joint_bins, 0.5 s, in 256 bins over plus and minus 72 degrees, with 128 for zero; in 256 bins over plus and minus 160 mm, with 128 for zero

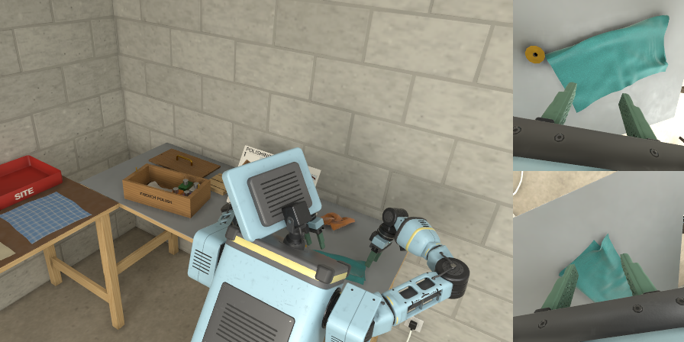R joints 136 40 -97 95 116 -90 -27, 507 -174 95, -19 18 -97, -97 13 21, 61. L joints 107 29 -59 112 86 -96 -116, 472 51 94, 7 -35 -93, -26 -91 32, 61. Torso joints 334. Base. Camera -804 -409 1137, 75 45 -48, 54 -84 6

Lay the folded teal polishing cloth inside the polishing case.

137 130 123 147 115 144 172 160 150 113 107 106 127 120 144 160 128 128 128 128
